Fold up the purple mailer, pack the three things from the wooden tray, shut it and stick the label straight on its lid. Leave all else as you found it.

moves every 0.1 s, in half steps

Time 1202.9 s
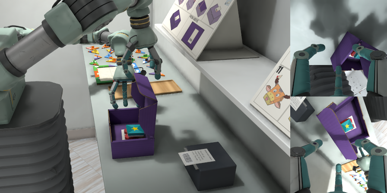C526 R501592489512599502437506577094t500445647i548527646m453527646e471529421 L482637517506592461593481469081t500549646i541476647m458476647e431588591

hold
Lt500499500m504495502
Lt500499501
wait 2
R501516497
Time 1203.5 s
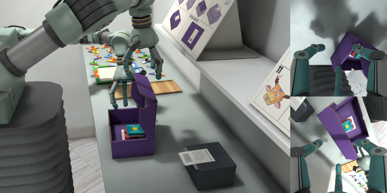C526 R502592489511599502437506577094t500445647i548527646m453527646e471529422 L482637517506592461593481469080t500548647i541476647m458476647e431588591

R501534497501500502500
R501554497
R500566496
R498568496
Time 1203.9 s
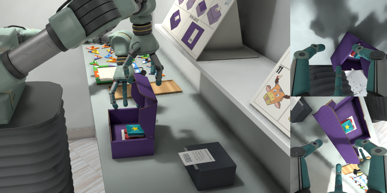C526 R502599489510599502437505577094t500445647i548527646m453527646e473533421 L482637517506592461593481469080t500548647i541476647m458476647e431588591

R496562497
R489544497
R477524494498500501500
R461508490500500504500
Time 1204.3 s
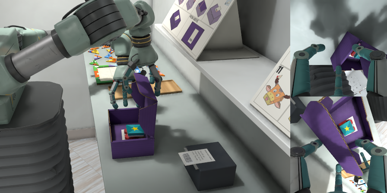C526 R501607489510599502437505577094t500445647i548527646m453527646e476537421 L482637517506592461593481469080t500548647i541476647m458476647e431588591

R447498489497500508500
R435498486498500514500t500498500i498499500m501499500
R426502486497500521500t500502500i493496500m506497500
R425510485497500529500t500506500i489494500m512494500 Lt500500499
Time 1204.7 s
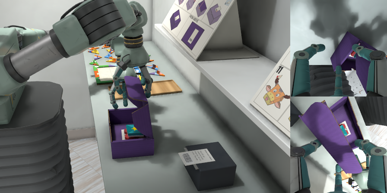C526 R492607487504600501436502577093t500444647i546526646m453526646e475536419 L482637517506592461593481469080t500548647i541476647m458476647e431588591

R430516486495500534500i492496500m509496500 Lm504495501
R443522489493500539500i498499500m504499500
R457528491493500539500t500504500i497498500m507498500
R474536493496500527500t500503500i497498500m506499500 Lt500500501
